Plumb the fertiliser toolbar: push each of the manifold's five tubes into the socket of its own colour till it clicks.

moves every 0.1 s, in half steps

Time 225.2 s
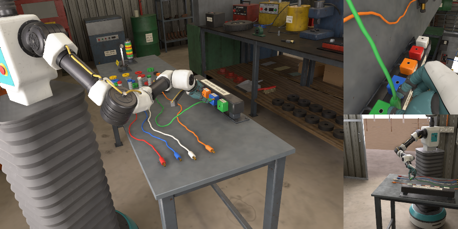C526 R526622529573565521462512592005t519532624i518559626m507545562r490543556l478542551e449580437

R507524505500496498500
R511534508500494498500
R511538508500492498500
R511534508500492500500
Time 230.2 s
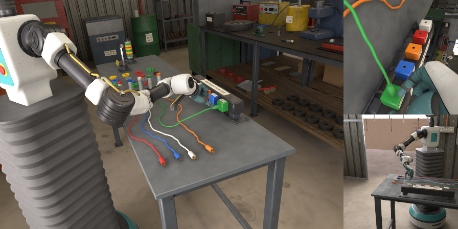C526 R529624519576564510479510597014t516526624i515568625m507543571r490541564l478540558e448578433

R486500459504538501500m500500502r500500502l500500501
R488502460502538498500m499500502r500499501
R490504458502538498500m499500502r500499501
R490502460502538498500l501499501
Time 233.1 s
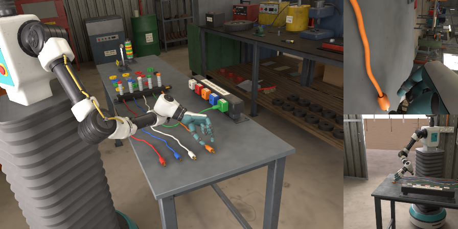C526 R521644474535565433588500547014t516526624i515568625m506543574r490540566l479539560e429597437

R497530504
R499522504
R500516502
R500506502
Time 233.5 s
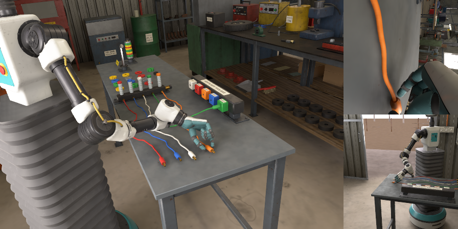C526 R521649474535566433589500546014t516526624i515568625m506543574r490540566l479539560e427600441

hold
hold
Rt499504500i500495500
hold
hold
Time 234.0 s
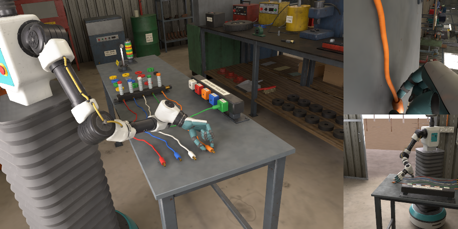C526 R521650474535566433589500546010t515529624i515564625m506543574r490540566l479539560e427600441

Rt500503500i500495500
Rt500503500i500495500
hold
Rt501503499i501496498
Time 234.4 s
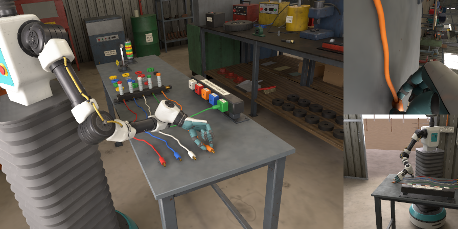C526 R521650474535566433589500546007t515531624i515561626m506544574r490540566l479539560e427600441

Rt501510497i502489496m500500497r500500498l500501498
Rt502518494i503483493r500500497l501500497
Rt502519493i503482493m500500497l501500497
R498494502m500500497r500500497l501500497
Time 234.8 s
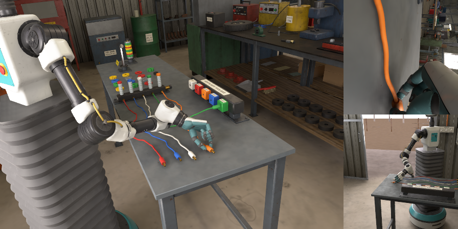C526 R521650474535566433589500546004t515532624i516559625m506544572r490540564l479539557e427600441

R498478502500498500500m500500497r500500497
R497458504500496500500m500500497r500500497l500500498
R496436515500486500500m500500497r500500497l500500498
R489424531500478500500
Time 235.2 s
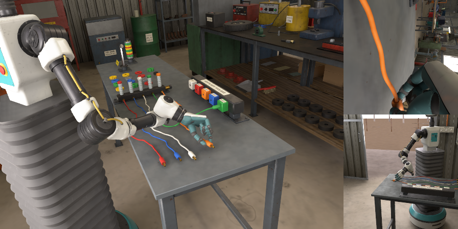C526 R521645475536566434588500548004t515532623i516559625m506544569r491540561l479539555e429596436

R483428554500470500500m500500497r500501497l500501498
R476446573500464500500
R475464585500462500500m500500497l500501498
R476478587500462500500m500500497r499501499
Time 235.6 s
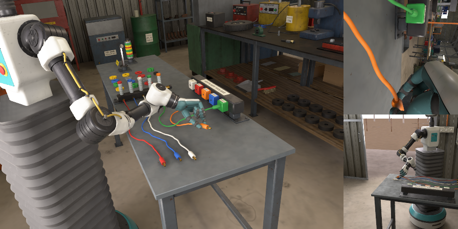C526 R517631489553566446571500570004t515532623i516559625m506544565r491541558l479540552e430594433

R479488584500464500500
R477490579500464500500
R477488579500462500500m500501499r500501499l500501499
R478490576500462500500
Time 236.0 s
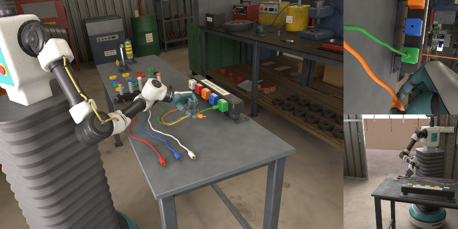C526 R514629505564565460553500585004t515532623i516559625m507544563r490541557l479541551e425600439

R480490576502462500500
R480490574502462502500r500501499
R480488576500462502500
R478488576500462500500
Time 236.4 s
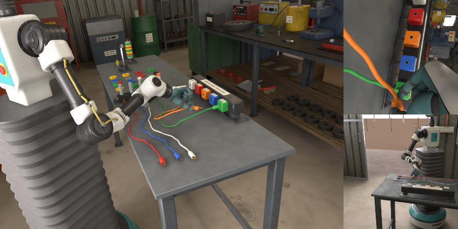C526 R509627523573566481524500597005t515532623i516559625m507545562r490542556l478542551e423604446

R478490576500462500500
R480490578500462500500
R479488580502462500500
R481488582502462500500
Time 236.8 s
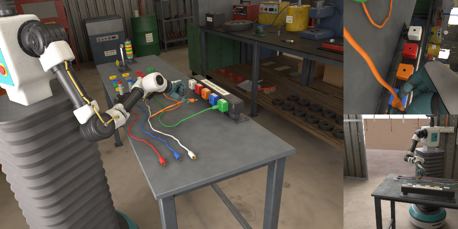C526 R505625540576566502497500600005t515532623i516559625m507545562r490543556l478542550e422607456

R482490586500462500500
R488490589500464500500
R501494583500468502500
R515496573500474502500
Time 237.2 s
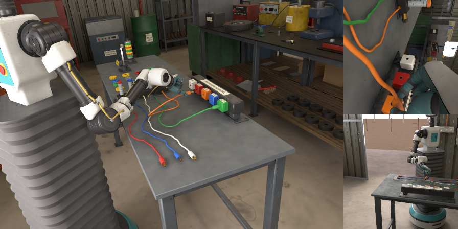C526 R503624559572566521472500596005t515532623i516559625m507545562r490543556l478542550e425608470

R528500553500480500500
R535504534500486500500
R530502517
R521500509
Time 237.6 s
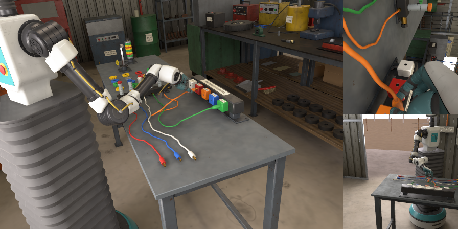C526 R510625568570566528462500593005t515532623i516559625m507545562r490543556l478542550e432605478

R509498505
hold
R496496499
hold
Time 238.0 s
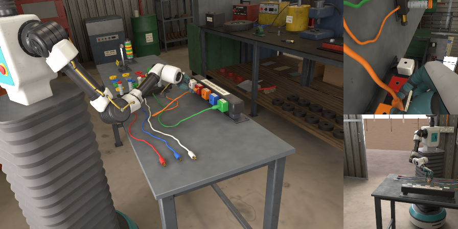C526 R512625569570566528462500593005t515532623i516559625m507545562r490543556l478542550e433605479

hold
hold
R500508502
R504520503500502500500
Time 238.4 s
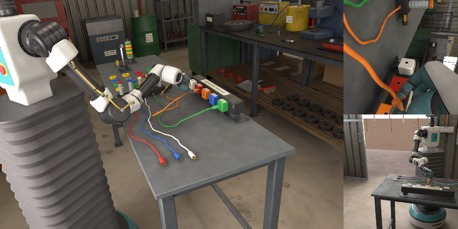C526 R512627569570566528462500593005t515532623i516559625m507545562r490543556l478542550e433605480

R505528505500504502500
R507528505500504502500
R507524505500504500500
R507520505
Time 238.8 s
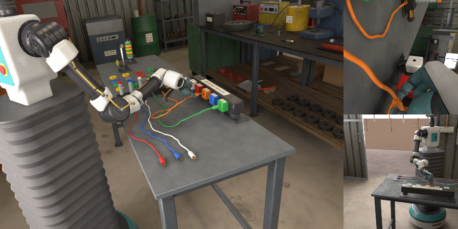C526 R514633570570567526465500594005t515532623i516559625m507545562r490543556l478542550e432605482

R509512505500502500500
R509504505
R509498505
R510496504
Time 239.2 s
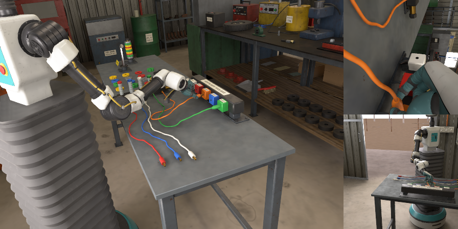C526 R517635571570567526465500594005t515532623i516559625m507545562r490543556l478542550e433604485

R512496504
R510494504
R506494503
hold
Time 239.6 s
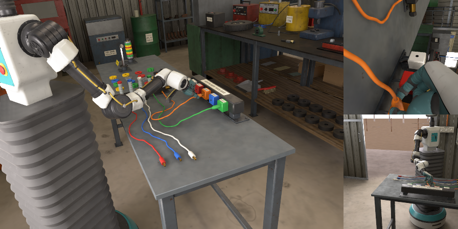C526 R518635571570567526465500594005t516532623i516559625m507545562r490543556l478542550e434603486

hold
R508496503500498500500t502527489i505473488m500500501l500500501
R514494504500496498500t503534484i507467482
R518492503500496498500t503535483i507466481
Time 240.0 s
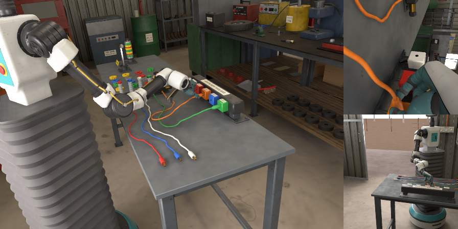C526 R519635572569567527464500593004t516533623i516559625m507545563r490543556l478542551e435602486

R518492503500494500500t503536483
R517492505500494500500
R519490505500496498500
R523492506501496496500
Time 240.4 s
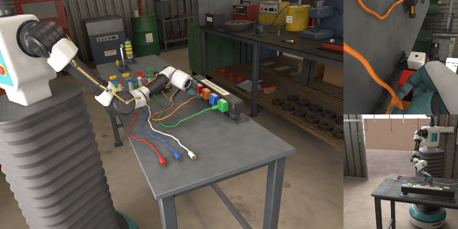C526 R520634572567568529460500592004t518533623i516559625m507545563r490543556l478542551e438601487

R525492506501496496500
R527492506
R527492508500498498500
R527492508501498496500
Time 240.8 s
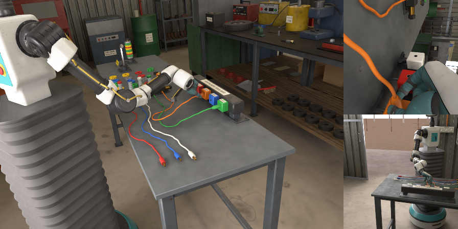C526 R522634572566568531458500591003t520534623i516559625m507545563r490543556l478542551e440599487

R525496506501498496500
R522494503
hold
hold
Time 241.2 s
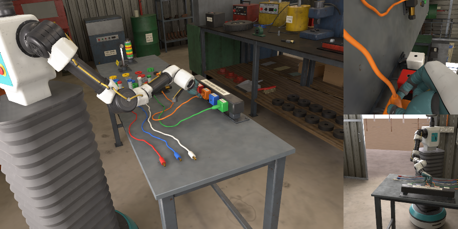C526 R522634573566568532457500590003t521534623i516560625m507545563r490543556l478542551e441598488

R512496502500500498500
R502496500t499533483i507465480m500500499
R496496499
R492496497
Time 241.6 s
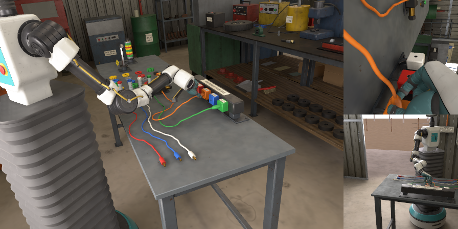C526 R522634572566567532456499590003t520534623i516560625m507545562r490543556l478542551e440599487

R492496497500500500500
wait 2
R496496499t500526488i505472487
R498496500t500509497i502490497
Rt500499500i500501500
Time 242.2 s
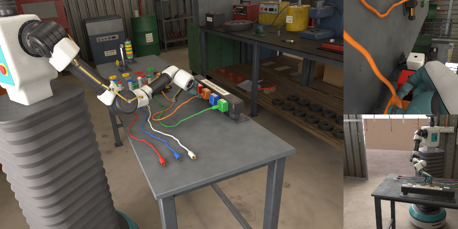C526 R522634572566568532457499590004t520534623i516560625m507545562r490543556l478542551e440599486

Rt500497500i499503500
R490486496t499496500i499504500
R479472489t497494500i499505499m500499505r500500503l501498502
R468458469500508498500t496495501i500504500m500499504r500499503l500499503
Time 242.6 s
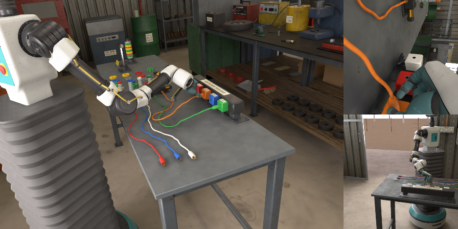C526 R520632571566568532456499590011t519529623i515565625m507545563r490543556l478541552e439600484

R462454447500516498500t497497501m500499508r500498507l501498506
R465464428500526500500t498500501m500500505r500499504
R471478412500534500500m500500504l500500503
R478492407500538500500m500500502r500500502l500500502
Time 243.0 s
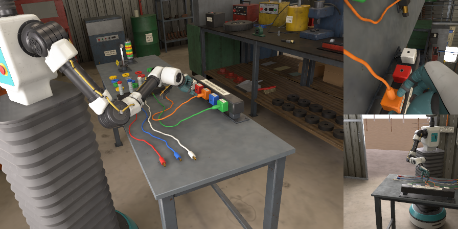C526 R513625557571567520473500596014t516526625i515567625m507544570r490541562l479539557e433604468

R486498411500540498500t499500500m500500502
R488502419500540498500m499500502r500500502
R488502423498540500500m499500502r500500502l501500501
R489502425498540500500m500500502
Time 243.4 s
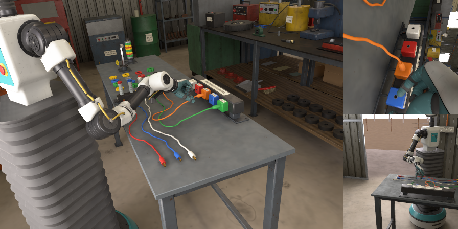C526 R511625538574567500501500600014t515527625i515567625m506544573r490541564l479539559e427605454

R491502426498540498500
R491502428500540498500m500500501r500499501
R491502428500540500500
R491502430498540500500
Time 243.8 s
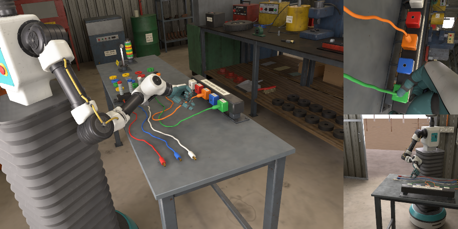C526 R509626521571567479529499596014t515527625i515567625m506543574r490540566l479539559e424603444

R493504430498540500500
R492502432498540498500
R493502428498540498500
R493502428498540500500
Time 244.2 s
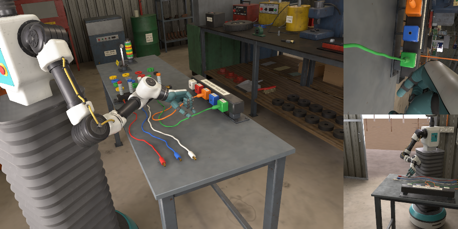C526 R507627505563566459555500583014t515527625i515567625m506543574r490540566l479539559e422601438

R492502424498540500500
R492502424498540500500
R492504422498540500500
R493506418498540500500
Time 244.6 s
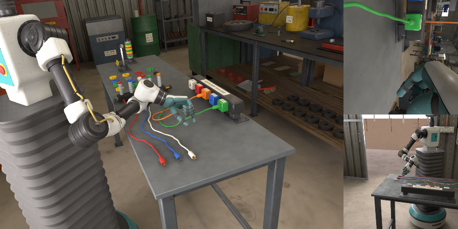C526 R505628487548566442577500564014t515527625i515567625m506543574r490540566l479539559e424596431

R493508416498538500500
R494516420498534500500
R495526430498530500500
R496536451498524500500
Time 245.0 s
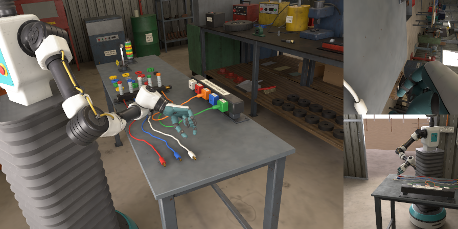C526 R504632469532566432591500542014t515527625i515567625m506543574r490540566l479539559e427588424

R496542473500516500500
R497536491500508500500
R498526500
R499512504
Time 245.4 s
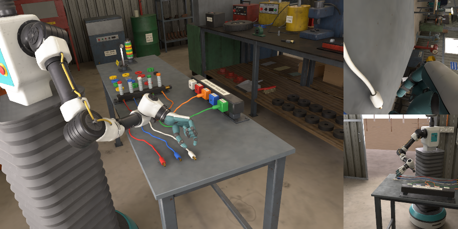C526 R503640465527566429594500535014t515527625i515567625m506543574r490540566l479539559e423593426

hold
hold
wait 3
R501496504
hold
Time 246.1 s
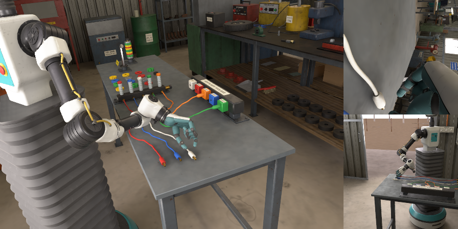C526 R503641466527565429594500535014t515527625i515567625m506543574r490540566l479539559e422593427

hold
hold
R497512504
R497526504
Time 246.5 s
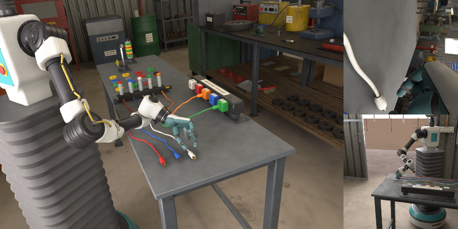C526 R503642466527565429594500535014t515527625i515567625m506543574r490540566l479539559e422594427

R497534504
R497530504
R497526504
R497516504
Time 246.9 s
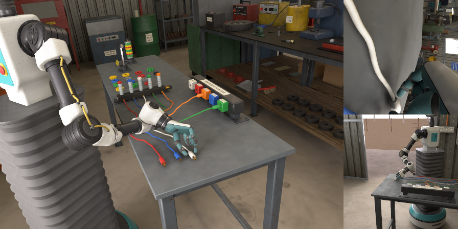C526 R503649466527565429594500535014t515527625i515567625m506543574r490540566l479539559e418598431

R497508504
hold
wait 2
Rt500506500i500496500
hold
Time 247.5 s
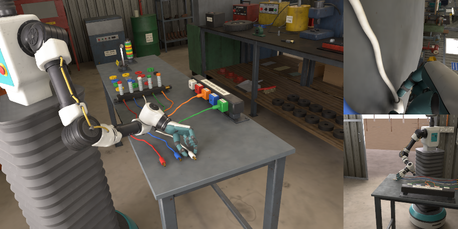C526 R503650466527565429594500535012t515527625i515567625m506543574r490540566l479539559e417599432

Rt500506500i500495500
Rt500506500i500495500
Rt500505500i500495500
Rt500505498i500496498
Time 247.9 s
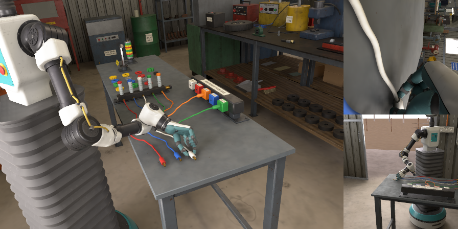C526 R503650466527565429594500535005t515533625i515563626m506543574r490540566l479539559e417599432

Rt502512496i502488496m500500498r500501498l500500498
Rt502519493i503482493m500500497r500500497
R500486502500498500500t502517494i503484495l501500497
R500468502t501510497i501490497m500500497r500500497
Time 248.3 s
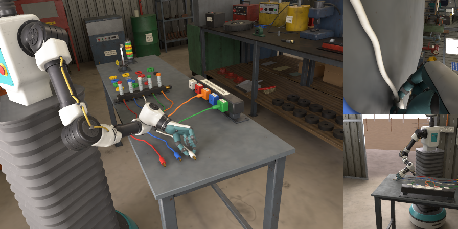C526 R503649466527566429593500536003t515534624i516562625m506544572r490540564l479539557e418599431

R498446510500492500500t501508498i501492498m500500497r500500497l501500498
R494428523500482500500m500500497l500500498
R489426545500472500500m500500497r500500497l500500498
R485440571500468500500m500500497l500500498
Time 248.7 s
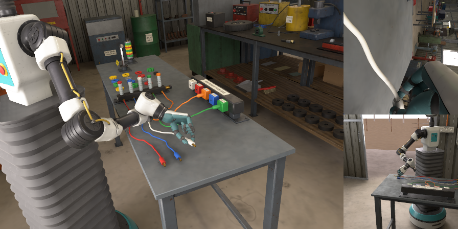C526 R502636471536566434588500547004t515534625i515562625m506544568r491540560l479539555e423591424

R484460589500464500500
R483476595500462500500m500500497r499501498l500501498
R484486591500462500500t501509497i502491497m500500497
R484492587500462500500i501492497r500501498
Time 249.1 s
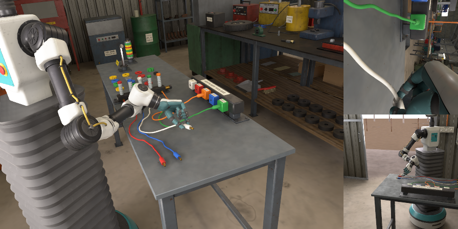C526 R500631487550566444575500566004t515534625i515562625m506544565r490540558l479540553e417599431

R487492585500462500500t501510497i502490497m500501498r500501498l500501499
R487492581500462500500t501512496i502488496
R486492579500462500500t501514495i502486495r499501499
R486494579502462500500t501516494i502484494r500502499l500501499
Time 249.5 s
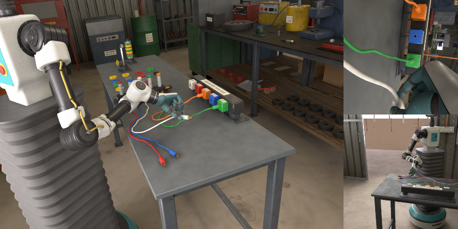C526 R497629507565565461551500586004t515534624i516562625m506545563r490541556l478541551e411606440

R486494579502462500500t502518494i502482494
R486492579500462500500t502519493i503482493
R488492579500462500500
R488492579500462500500
